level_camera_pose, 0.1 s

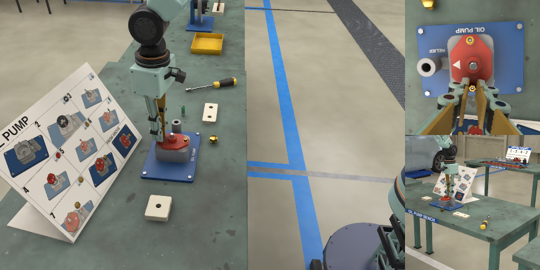R -123 601 749, 0 100 0, -29 0 -96, 13. Camera 691, 1 63 78, 100 -2 0
R469650437500600500471500404013

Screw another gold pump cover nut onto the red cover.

R469650437500600500505500400013
